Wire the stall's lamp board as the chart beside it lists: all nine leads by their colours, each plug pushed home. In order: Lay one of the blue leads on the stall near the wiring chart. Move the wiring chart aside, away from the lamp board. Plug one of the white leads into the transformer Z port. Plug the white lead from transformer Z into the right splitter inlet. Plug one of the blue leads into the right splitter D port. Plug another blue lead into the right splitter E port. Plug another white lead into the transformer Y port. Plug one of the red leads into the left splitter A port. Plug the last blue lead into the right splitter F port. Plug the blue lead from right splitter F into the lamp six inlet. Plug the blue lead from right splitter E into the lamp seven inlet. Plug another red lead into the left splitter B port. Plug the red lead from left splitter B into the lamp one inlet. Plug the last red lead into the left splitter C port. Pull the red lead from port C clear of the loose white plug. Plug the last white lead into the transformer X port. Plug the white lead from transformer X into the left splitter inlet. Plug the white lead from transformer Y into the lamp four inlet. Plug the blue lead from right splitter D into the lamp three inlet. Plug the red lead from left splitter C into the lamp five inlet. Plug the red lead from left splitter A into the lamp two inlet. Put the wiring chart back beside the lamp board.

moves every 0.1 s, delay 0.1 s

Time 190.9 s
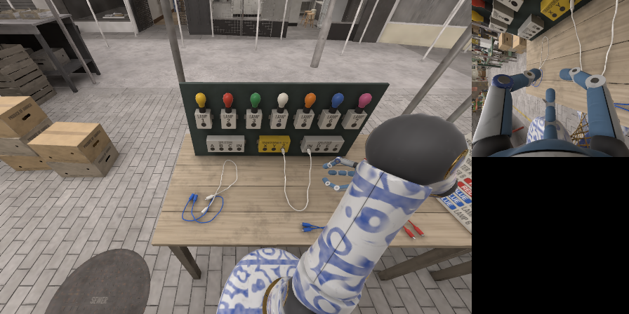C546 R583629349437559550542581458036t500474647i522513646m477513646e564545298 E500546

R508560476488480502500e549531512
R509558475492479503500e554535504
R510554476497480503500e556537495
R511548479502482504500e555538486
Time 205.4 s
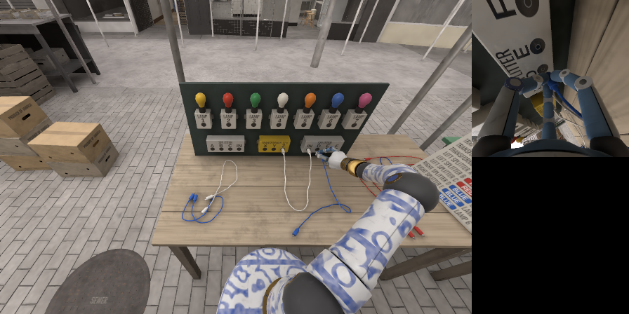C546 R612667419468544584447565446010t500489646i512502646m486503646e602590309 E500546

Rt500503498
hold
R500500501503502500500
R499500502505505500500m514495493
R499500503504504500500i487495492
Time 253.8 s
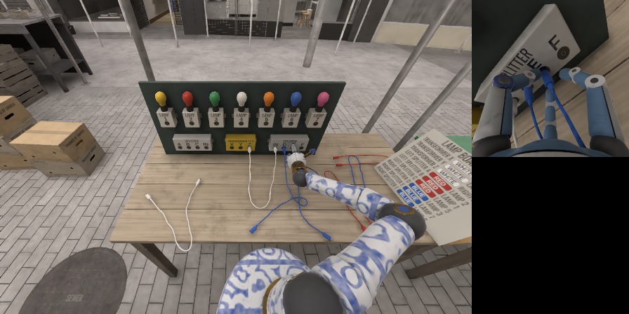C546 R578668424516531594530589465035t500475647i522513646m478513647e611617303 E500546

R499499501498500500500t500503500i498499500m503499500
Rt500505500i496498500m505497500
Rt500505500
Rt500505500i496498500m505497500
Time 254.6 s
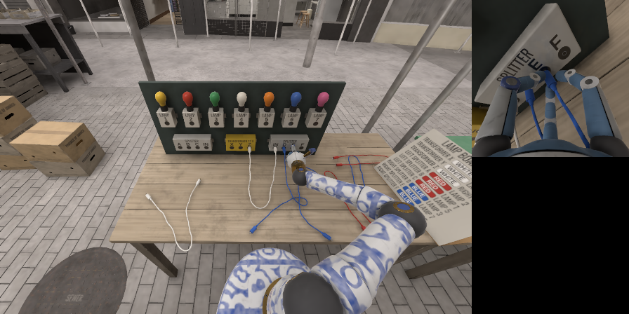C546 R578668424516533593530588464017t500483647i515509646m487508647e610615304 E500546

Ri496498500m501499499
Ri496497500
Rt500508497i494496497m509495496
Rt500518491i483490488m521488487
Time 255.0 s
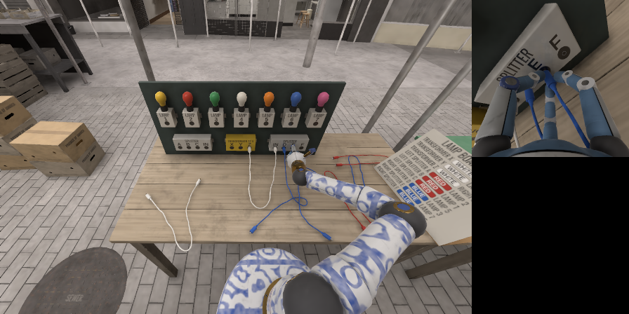C546 R578668424516533593530588464014t500482647i512507647m488507647e610615304 E500546

Rt500523488i477487483m527485482
R500499501497499500500m525486482
R501498502494498500500t500523487i475486481m527485479
R501498506495499500500t500525485i472484478m529483476
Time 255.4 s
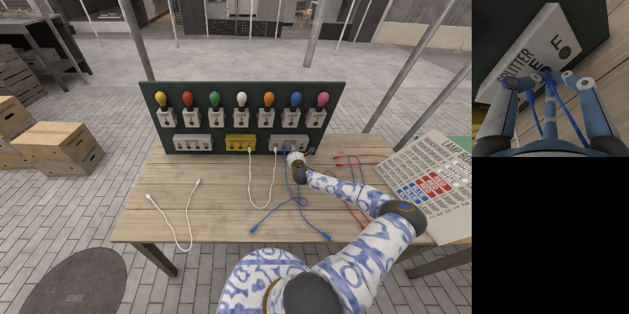C546 R578668424515536592531587461011t500485646i511506646m490506646e610612305 E500546

R501500509t500527483i470483474m532481472
R501501512499500500500
R501501514i470482474
R501501513498500500500t500525485m531479473
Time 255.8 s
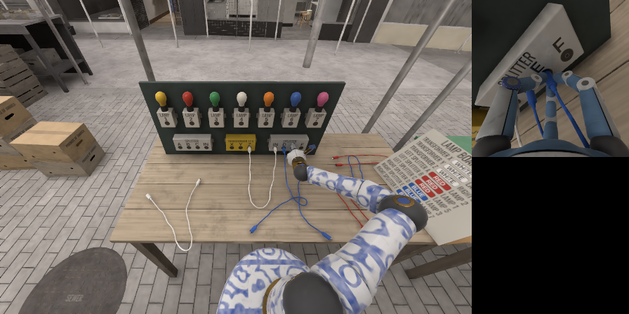C545 R578667427514538591531586459010t500487644i511508645m491508646e609610308 E500546

R501501509t500525485m532479472
R501502504
R501502499501500500500
hold
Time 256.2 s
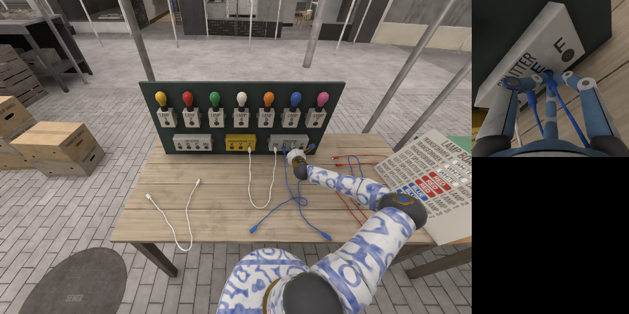C546 R578667426514538591531586459010t500486645i511507645m490507646e609609306 E500546

R501501500
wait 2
Rt500514493i483490490m518489489
Rt500501500i499500500m501500500
Rt500499500i501500500m499500500
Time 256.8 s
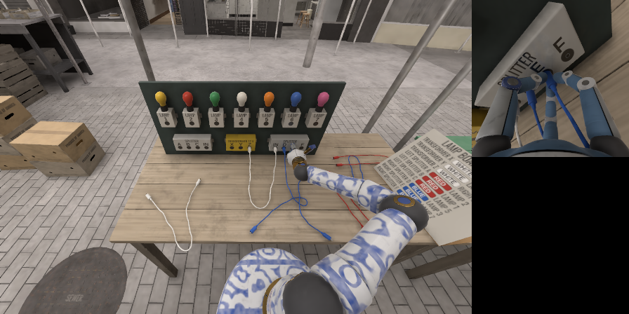C546 R578667426514538591531586459012t500485646i512507646m490507647e609610306 E500546

Rt500499499i501501499m499501499
Rt500499499i501501499m499500499
Rt500498500i502501500m499501500
Rt500491501i507504501m490505500
Rt500489501i507504501
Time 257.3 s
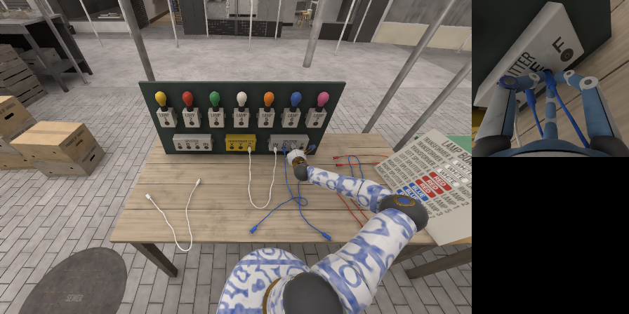C546 R578668426514538591531586459020t500481646i515509646m486509646e609610306 E500546

hold
Rt500495501m497501500
R499498498i502501500
R497494493i501500500
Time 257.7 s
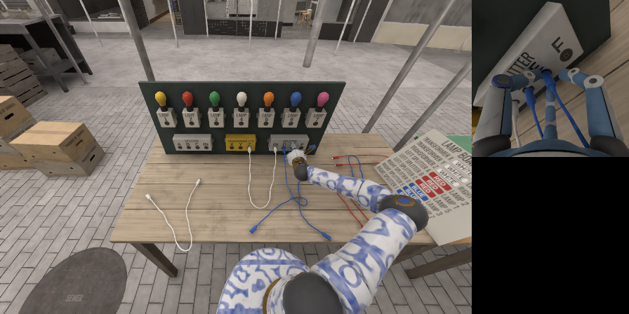C546 R578668425514538591531586459034t500474646i521512646m479513646e609610306 E500546

R495486483t500497501i501500500m499500500
R492478472t500501500i501500500
R490473464
R489470462e508475475
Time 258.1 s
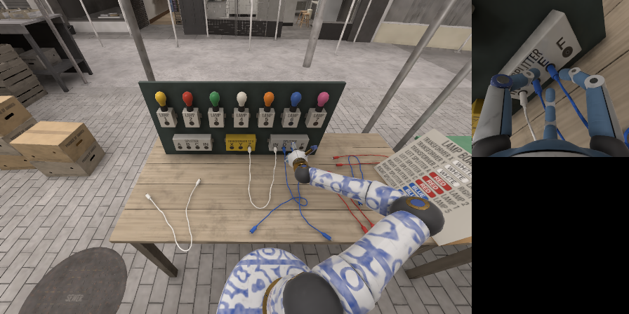C546 R575660415514538591531586459036t500473647i522513646m478513646e612602299 E500546

R492477470
R496488485
hold
hold
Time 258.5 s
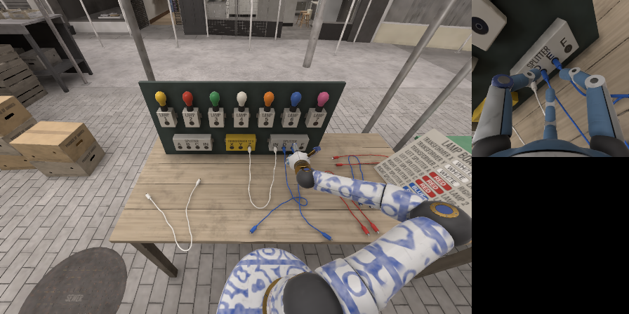C546 R573654407514539591531586459035t500474646i522513646m478513646e613597294 E500546

hold
R499500500
R493501502500499500500
R482504505500498501500
R468506509499496502500e489499522
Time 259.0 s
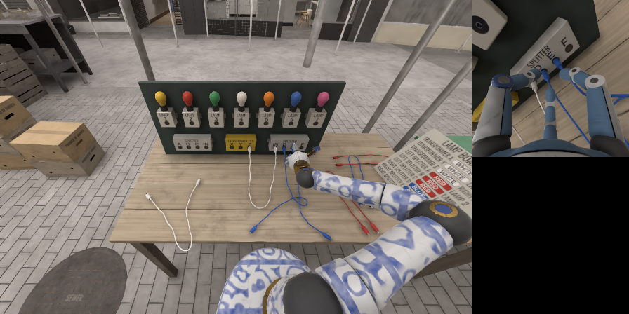C546 R571654408513539591531586459035t500474646i522513646m478513646e612598296 E500546

R454509511498494503500e482497531
R441511512497492504500e477496536
R430513511496490505500e471497540
R418514508495489505500e463495544
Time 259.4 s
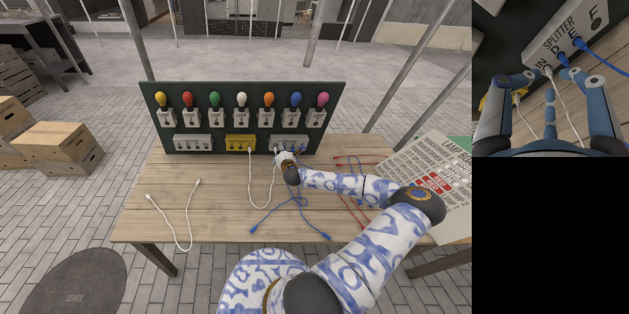C546 R546659413500542591531586460035t500474646i522513646m478513646e603597311 E500546

R408515503495488505500e455496546
R400515496495487505500e446496546
R395516488494487505500e439495543
R391515480494487505500e433495538
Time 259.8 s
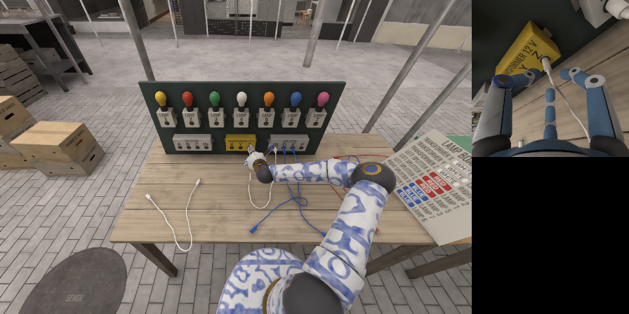C546 R511665413484547587531586459035t500474646i522513646m478513646e581596330 E500546

R390515472494486505500e428496532
R392513463494486504500e426495524
R397512455494487504500e425494516
R404511449495487503500e427496509
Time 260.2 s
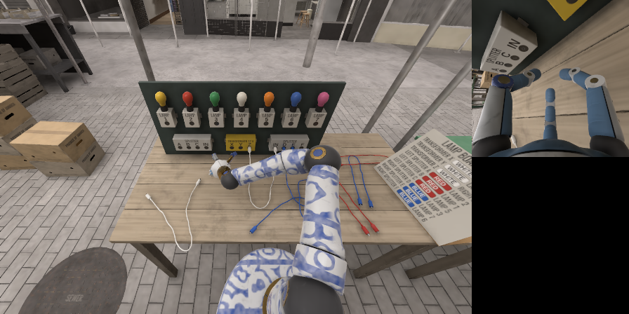C546 R465671400465552578534584458035t500474646i522513646m478513646e550594341 E500546

R411509446495488503500e430495502
R421507444496489503500e434496496
R431506445496490502500e441496491
R442504448497491502500e449496488
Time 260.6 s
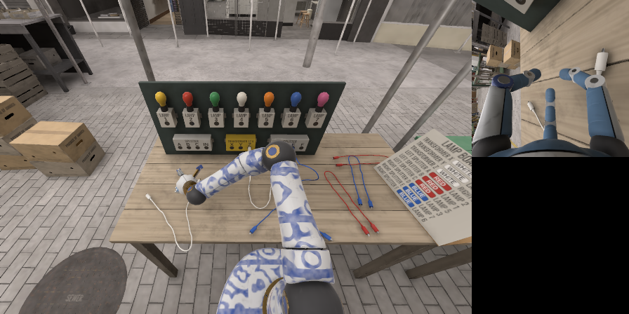C546 R426675375450555567537583459035t500474646i522513646m478513646e522593340 E500546

R453503454497492502500e457497487
R464502462498494502500e468498489
R475502471498495501500e477499491
R485501482
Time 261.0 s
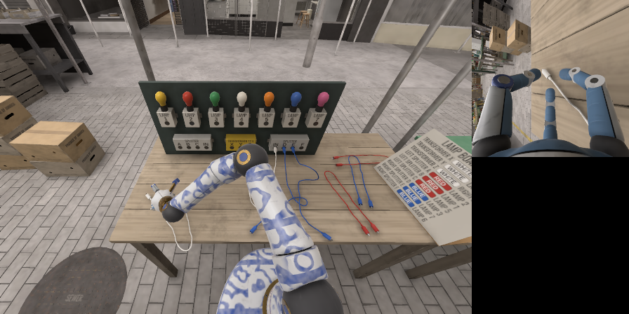C546 R409676359443556560539583460035t500474646i522513646m478513646e508592335 E500546

R493500492
hold
hold
R491506511500498500500
